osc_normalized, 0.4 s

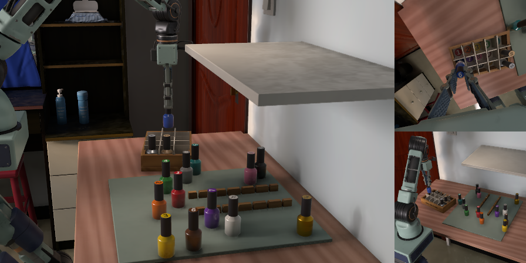R 522 228 161, 0 0 -100, -19 -98 0, 20. Base. Camera 290 -1277 536, 20 93 -30, 98 -21 0

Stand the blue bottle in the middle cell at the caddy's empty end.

[-0.001, -0.004, -0.116, 0.000, 0.000, 0.000, 0.82, 0.000, 0.000, 0.000]
